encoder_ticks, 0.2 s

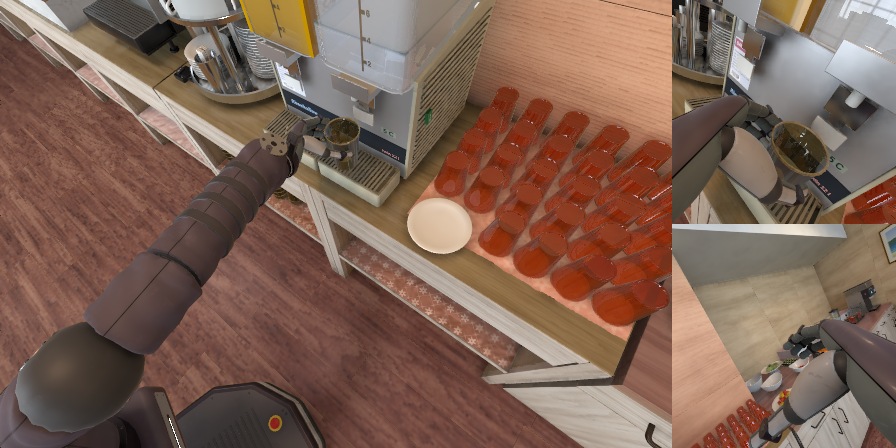R joints 21 -51 16 127 21 10 34, 409 -299 537, 85 44 -28, 52 -77 37, 114, tips 15 -24 137, 21 109 141, 4 109 141, -13 110 136, -28 111 118. L joints -34 62 -79 79 102 13 8, 819 367 181, 82 -24 -52, -28 -96 0, 64, tips 15 -2 140, 21 -83 141, 4 -80 140, -12 -77 136, -27 -78 121. Torso joints 425. Camera 568 -71 735, 18 44 -88, 81 -58 -12
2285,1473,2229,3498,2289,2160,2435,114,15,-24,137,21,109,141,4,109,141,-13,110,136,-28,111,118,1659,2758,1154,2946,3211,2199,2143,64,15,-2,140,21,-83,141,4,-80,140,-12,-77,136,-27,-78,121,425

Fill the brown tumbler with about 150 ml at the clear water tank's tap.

2285,1472,2229,3498,2289,2161,2435,114,15,-24,137,21,109,141,4,109,141,-13,110,136,-28,111,118,1662,2760,1152,2944,3215,2202,2140,49,16,-32,137,20,-64,137,4,-70,138,-12,-74,135,-27,-78,121,425
